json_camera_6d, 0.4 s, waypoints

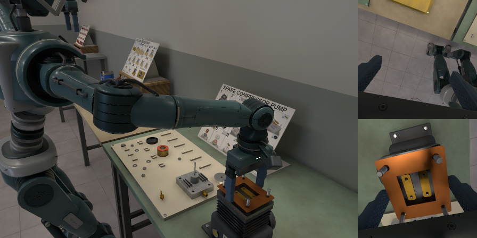R 171 180 654, 0 92 40, -85 21 -48, 96. L -516 -440 1236, 0 92 40, 60 32 -73, 110. Base. Camera 605, 0 -92 -40
{"right": {"position": [0.171, 0.180, 0.654], "rotation": [0.524, 0.345, -0.779, -0.852, 0.207, -0.481], "gripper": 0.096}, "left": {"position": [-0.516, -0.440, 1.236], "rotation": [0.797, -0.243, 0.553, 0.604, 0.321, -0.730], "gripper": 0.110}, "base": [0.000, 0.000, 0.000]}

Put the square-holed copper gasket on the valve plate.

{"right": {"position": [0.171, 0.190, 0.658], "rotation": [0.515, 0.343, -0.785, -0.857, 0.197, -0.476], "gripper": 0.093}, "left": {"position": [-0.516, -0.441, 1.236], "rotation": [0.797, -0.243, 0.553, 0.604, 0.321, -0.730], "gripper": 0.110}, "base": [0.000, 0.000, 0.001]}
